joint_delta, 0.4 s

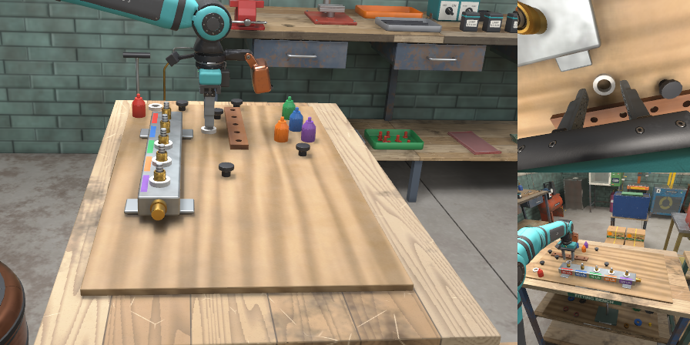R joints -9 10 94 0 75 5, 748 111 48, 0 0 -100, -7 100 0, 49. Camera 788 -1309 525, 5 92 -40, 100 -4 5

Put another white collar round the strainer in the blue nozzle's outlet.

R500503519500479500500
